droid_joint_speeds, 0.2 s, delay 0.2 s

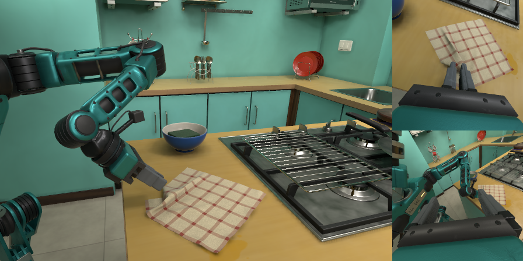R joints 74 32 -26 96 -50 89 -26, 380 -75 1280, -29 90 -31, 96 28 -8, 94. L joints 100 40 -116 126 -124 105 141, 424 252 955, 43 58 -70, 81 -59 1, 13. Torso joints 199. Camera 742 -168 1272, -44 83 -35, 88 47 2

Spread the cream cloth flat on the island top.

[0.00, 0.00, 0.00, 0.00, 0.00, 0.00, 0.00, 0.00, 0.01, 0.03, 0.00, 0.02, 0.00, 0.00, -0.01, 0.87, 0.000]
